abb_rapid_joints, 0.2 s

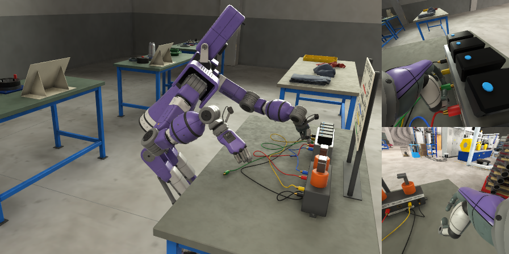R joints -9 36 68 134 54 -82 56, 313 -497 178, 43 26 -87, 51 -86 0, 10, tips 18 29 106, 18 65 108, 6 43 74, -10 40 66. L joints 85 -3 -52 50 3 -94 127, 675 60 39, 37 -14 -92, -13 -99 10, 3, tips 15 -34 106, 20 -58 108, 7 -45 62, -10 -44 55. Torso joints 412. Base. Camera 250 -1674 739, -12 93 -35, 99 14 3
T_ROB_R: MoveAbsJ [-9.0,35.5,67.5,133.7,54.3,-81.8,56.4], vmax, fine, tool0;
T_ROB_R: g_MoveTo 10.2;
T_ROB_R: Set_thumb [17.6,29.1,106.4];
T_ROB_R: Set_index [17.6,65.3,108.1];
T_ROB_R: Set_middle [6.2,43.4,73.9];
T_ROB_R: Set_ring [-9.8,39.9,65.9];
T_ROB_L: MoveAbsJ [85.5,-3.0,-51.6,49.6,3.0,-94.2,127.4], vmax, fine, tool0;
T_ROB_L: g_MoveTo 2.6;
T_ROB_L: Set_thumb [15.1,-33.7,106.1];
T_ROB_L: Set_index [19.9,-57.6,108.1];
T_ROB_L: Set_middle [6.6,-45.1,62.4];
T_ROB_L: Set_ring [-10.1,-43.6,55.3];
Set_torso [412.1];
Set_base [0.0,0.0,0.0];

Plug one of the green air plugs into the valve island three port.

T_ROB_R: MoveAbsJ [-8.9,35.5,67.1,133.6,54.1,-81.7,56.5], vmax, fine, tool0;
T_ROB_R: Set_thumb [17.8,28.7,106.5];
T_ROB_R: Set_index [17.6,65.1,108.0];
T_ROB_R: Set_middle [6.2,43.5,74.1];
T_ROB_R: Set_ring [-9.8,40.4,65.4];
T_ROB_L: MoveAbsJ [88.2,-5.3,-53.0,42.5,4.8,-91.9,129.4], vmax, fine, tool0;
T_ROB_L: g_MoveTo 0.0;
T_ROB_L: Set_thumb [20.3,-50.2,97.2];
T_ROB_L: Set_index [21.4,-41.2,97.1];
T_ROB_L: Set_ring [-10.0,-43.7,55.3];
Set_torso [413.3];
Set_base [0.1,0.0,0.0];
